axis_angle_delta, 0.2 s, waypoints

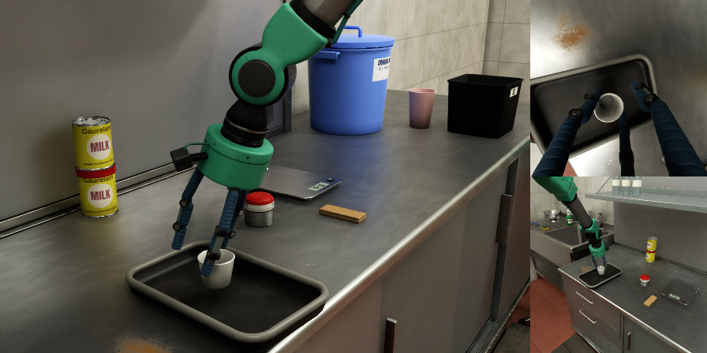R 354 825 80, 12 32 -94, 34 88 34, 66. Camera -496 857 482, 94 -15 -31, -16 -99 -1

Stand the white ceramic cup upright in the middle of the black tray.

position: -0.6 -1.6 -2.3; rotation: -0.78 0.63 -0.06 0.6; gripper: 6.1
